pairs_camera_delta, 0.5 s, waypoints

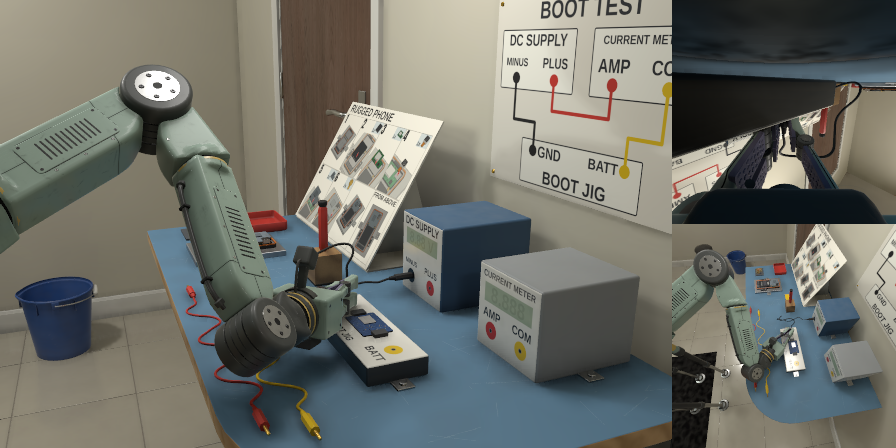R 9 98 947, 40 -12 91, -91 -10 39, 11. Base. Camera 408, -1 -96 -27

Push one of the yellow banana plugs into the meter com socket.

position x=+0 y=+1 z=-2 rotation rx=-0.2 ry=-0.2 rz=+0.2 grip=+15 | base forward=+0 left=+0 turn_left=+0.0
